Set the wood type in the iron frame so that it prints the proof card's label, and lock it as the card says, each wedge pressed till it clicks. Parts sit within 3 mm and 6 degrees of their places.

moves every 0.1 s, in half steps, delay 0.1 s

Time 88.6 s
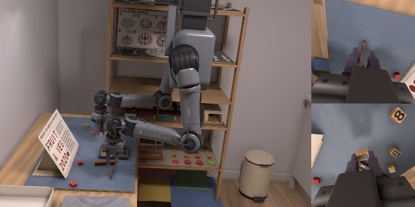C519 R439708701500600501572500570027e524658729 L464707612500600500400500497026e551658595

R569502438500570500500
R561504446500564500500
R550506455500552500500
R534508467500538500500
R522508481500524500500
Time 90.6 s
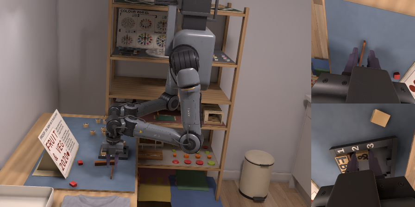C519 R459718683500600500600500503027e533660728 L464707612500600500400500497026e551658595

hold
hold
hold
hold
R500486500
R504474505500504500500
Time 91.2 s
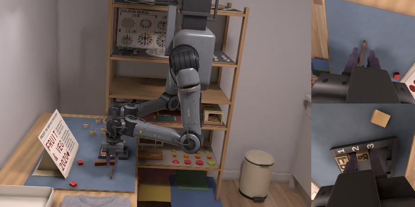C519 R459717683500600500600500503033e533660728 L464707612500600500400500497026e551658595

R517472532499524498500
R533476560499548498509e524500557
R545484576502564499500e538496569
R546492578502566499500e540492563
R529496549500542500500
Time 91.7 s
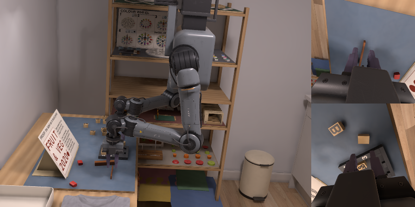C519 R467711697500600500594500465033e537659741 L464707613500600500400500497026e551658595

R509498516500514500500
R499500498
hold
hold
hold
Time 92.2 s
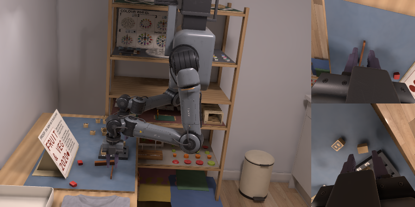C519 R469711701500600500589500454042e540658745 L464707612500600500400500497026e551658595

hold
R499516498
R499532498
R501536497500502500500
R502532499
R500522500500500500500
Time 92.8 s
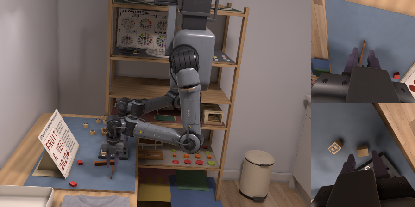C519 R469716700500600500588500453042e543659740 L464707612500600500400500497026e551658595

R500512500
hold
R500502500
R498500501500500500477
R500500500
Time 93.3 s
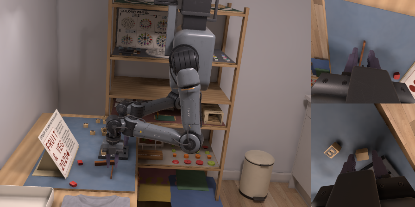C519 R469719701500600500588500453042e545659736 L464707612500600500400500497026e551658595

hold
hold
hold
hold
hold
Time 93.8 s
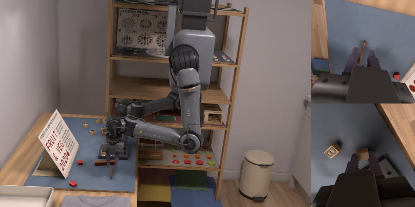C519 R469719701500600500588500453027e545659736 L464707612500600500400500497026e551658595

hold
R500486500
R499470498
R494466492500494500500 L498500501
R488468479500486500500
R481472454500470500500
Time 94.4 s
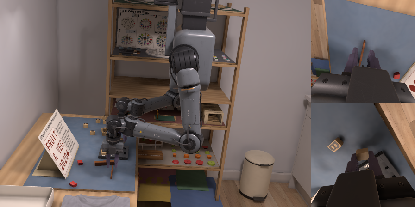C519 R469714700500600500589500455027e541659741 L464707613500600500400500497026e551658595

R472476434499458498500
R466482421499450498500
R467490423498450501500
R476500443498464501500
R486504465500478500500
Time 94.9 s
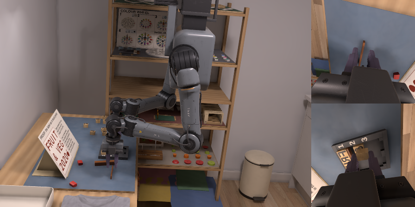C519 R461709682501600500600499492027e529659734 L464707612500600500400500497026e551658595

R493504484500488500500
hold
hold
hold
hold
hold
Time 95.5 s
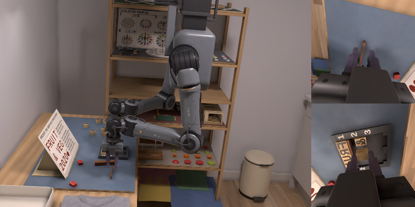C519 R459710677501600500600499503027e527659730 L464707612500600500400500497026e551658595

R500514500
R500528500
R500532500499500503500
R500528500
R501522502
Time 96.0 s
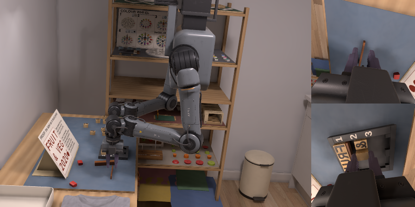C519 R459714677500600500600500503027e530659727 L464707612500600500400500497026e551658595

R500512500
R499506503
R499502507500500500510
R500500504500500500506
hold
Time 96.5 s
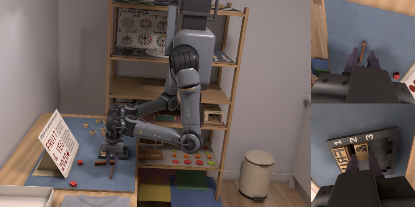C519 R459718678500600500600500503027e532659726 L464707612500600500400500497026e551658595

R501500502
hold
hold
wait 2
R500486500
R501474502
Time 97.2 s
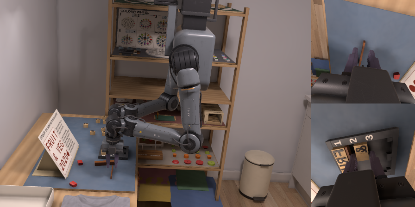C519 R459718679500600500600500503033e532659726 L464707612500600500400500497026e551658595

R498474510
R497480523502500499509
R495484546502498499500
R493484571502496499500
R493486595504494498500
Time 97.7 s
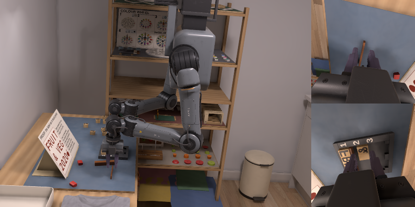C519 R458712684500600501600500504033e530659732 L464707612500600500400500497026e551658595

R488490611504494500500
R487494618504494500500
R489498617504492500500
R489498617504492500500
R489498617504494500500
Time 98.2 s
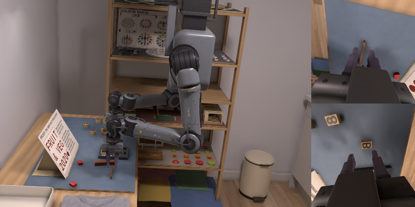C519 R456709711500600503600500509042e537659742 L464707612500600500400500497026e551658595

R488500619504494500500
R488500619504494500500
R489500617504494500500
R487500618505494502500
R487500618505492502500
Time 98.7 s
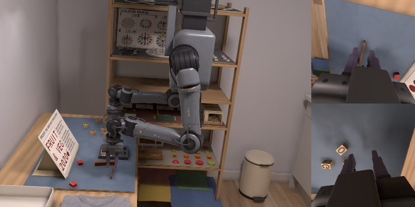C519 R452709747499600507599500516042e540659742 L464707612500600500400500497026e551658595

R487502618504492500500
R487502618504494500500
R487502618505494502500
R487502618505494502500
R488502615504494500500
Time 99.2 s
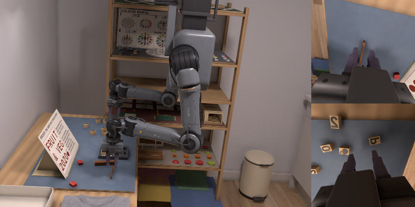C519 R449709780498599510597500523042e533659742 L464707612500600500400500497026e551658595

R487502602505494502500
R489504586503496503500
R493504558503496501500
R494502536
R498502516
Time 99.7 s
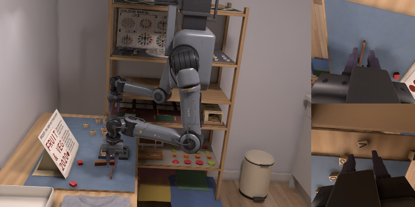C519 R446710804496599512596500527042e522656747 L464707612500600500400500497026e551658595

hold
R500500500
hold
R498504501
R500528500
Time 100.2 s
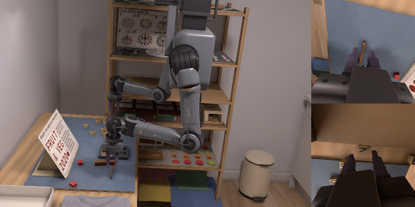C519 R446711807496599513596500528042e521656748 L464707612500600500400500497026e551658595

R499548498
R501546497
R499532498
R500520500
R500510500
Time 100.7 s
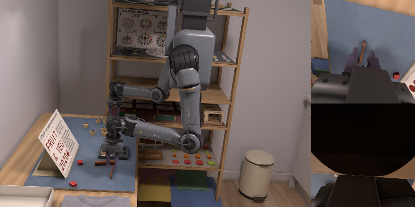C519 R446720807496599513596500528042e519656746 L464707612500600500400500497026e551658595

R500504500
hold
R500500500500500500477
hold
hold
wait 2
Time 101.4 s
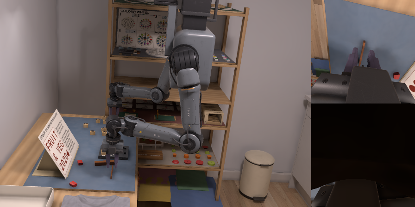C519 R446722807496599513596500528028e519656746 L464707612500600500400500497026e551658595

hold
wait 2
R500484500
R499468498
R500466491500502500500
R503470477
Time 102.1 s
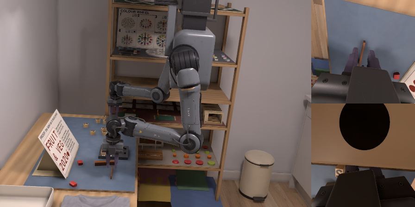C519 R446718807496599513596500528027e520656746 L464707612500600500400500497026e551658595

R506470449500502500500
R508470426500504500500
R510478401499506498500
R510484386499506498500
R510492377500506500500
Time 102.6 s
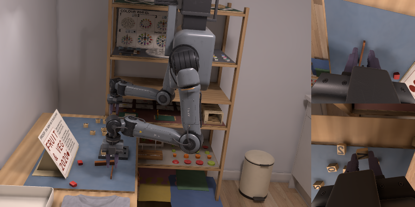C519 R448710791496599514597500525027e530658744 L464707612500600500400500497026e551658595

R512498376500506500500
R512502376499508498500
R512502376497508499500
R512500376498506501500
R512500376500506500500
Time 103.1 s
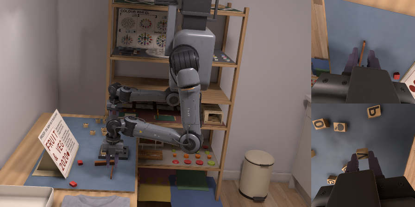C519 R451709760498599515598500519027e540658747 L464707612500600500400500497026e550658595

R511502379500506500500
R510500377498506501500
R510500377498508501500
R510500377499508498500
R510500377499506498500
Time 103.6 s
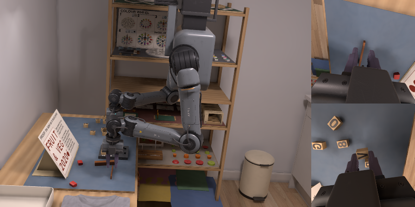C519 R455709722498599514599500512027e534657751 L464707612500600500400500497026e550658595

R509500375498506501500
R510500377498506501500
R511500379500506500500
R509500393500506500500
R508500411498506501500
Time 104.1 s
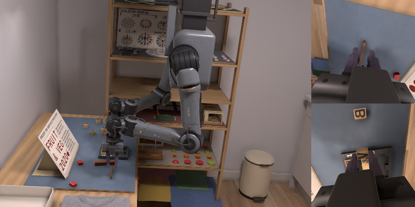C519 R458709688499599515600500506027e520657740 L464707612500600500400500497026e551658595

R505500438
R503500463
R502500484
hold
hold
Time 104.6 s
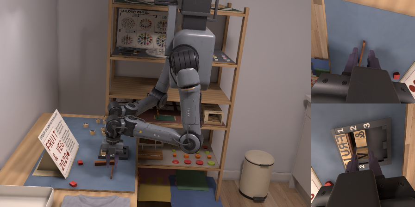C519 R459709672499599514600500503027e516656731 L464707612500600500400500497026e551658595

hold
hold
R500514500
R500526500
R500530500
R500528500
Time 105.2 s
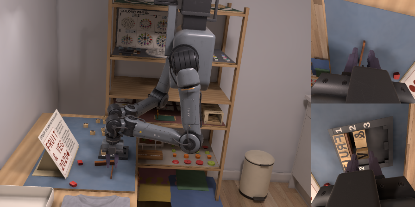C519 R459713672499599514600500503027e517657729 L464707612500600500400500497026e551658595

R500522500
R498512501
R500506504
R501502506502500499510
R502500504502500499506
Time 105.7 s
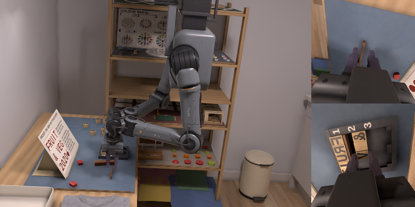C519 R459717673499599514600500503027e520657727 L464707612500600500400500497026e551658595

hold
hold
hold
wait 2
R498500501
hold
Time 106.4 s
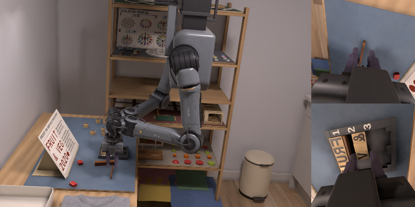C519 R459717673499599515600500503033e519657728 L464707612500600500400500497026e551658595

R500500500
hold
R500498500
R500486500
R501476502
R502476510499498498500
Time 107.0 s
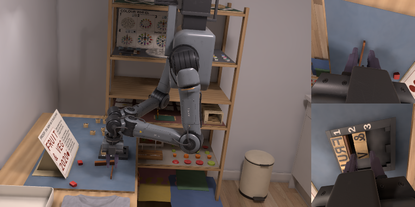C519 R459715673499599515600500504033e519657728 L464707612500600500400500497026e551658595

R504482523497492499509
R511486548498482501500
R515486572498474501500
R520490598497466499500
R524492612497458497500
